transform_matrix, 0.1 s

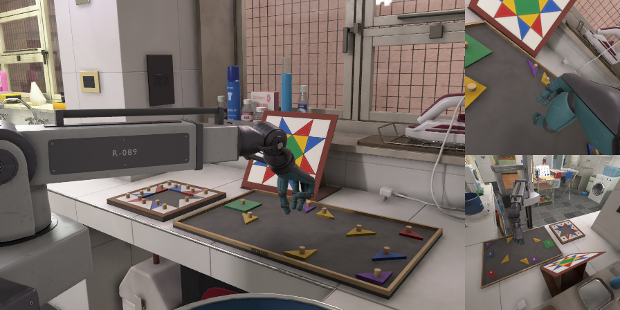R 611 -332 935, 0 0 -100, 94 -34 0, 22, tips 15 29 122, 24 65 122, 6 66 122, -8 31 78, -18 32 70. Base. Camera -388 -659 1307, 87 44 -21, 44 -90 -3
matrix: 0.336 0.942 0.001 0.611 0.942 -0.336 0.004 -0.332 0.004 -0.001 -1.000 0.935; gripper: 0.022; thumb: 0.015 0.029 0.122; index: 0.024 0.065 0.122; middle: 0.006 0.066 0.122; ring: -0.008 0.031 0.078; little: -0.018 0.032 0.070
base: 0.000 0.000 0.000

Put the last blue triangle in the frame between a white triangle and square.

matrix: 0.358 0.934 -0.004 0.599 0.934 -0.358 -0.002 -0.383 -0.003 -0.003 -1.000 0.935; middle: 0.006 0.067 0.122; ring: -0.008 0.031 0.077; little: -0.018 0.032 0.071
